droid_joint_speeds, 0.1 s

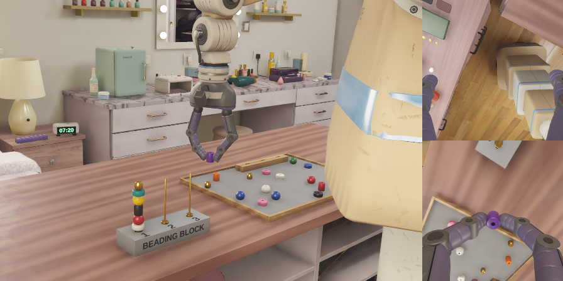R joints 101 41 -114 100 -72 5 148, 393 -314 132, 0 -1 -100, 100 0 0, 11, tips 0 -13 146, 0 14 146. L joints 125 23 -122 77 -81 35 -132, 454 280 307, 0 0 -100, 0 -100 0, 126, tips 0 75 146, 0 -74 147. Torso joints 623. Base. Camera 55 604 410, 33 -91 -25, -93 -35 4

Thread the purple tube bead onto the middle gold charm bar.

[0.11, -0.67, 0.00, -0.30, 0.03, 0.27, -0.30, 1.00, 0.000, 0.000, 0.000, 0.000, 0.000, 0.000, -0.01, 0.01, 0.01, 0.02, 0.01, -0.02, 0.02, 0.00, 0.000, 0.000, 0.000, 0.000, 0.000, 0.000, 0.007, 0.000, 0.000, 0.00]
